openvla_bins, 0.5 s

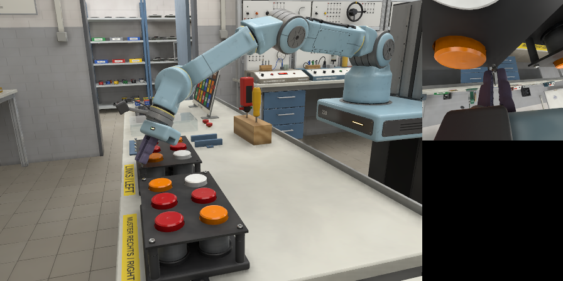R -163 39 742, -40 91 -12, 67 20 -71, 8. Base. Camera 335, -3 -96 -28

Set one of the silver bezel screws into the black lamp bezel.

128 130 128 128 128 128 18 128 128 128
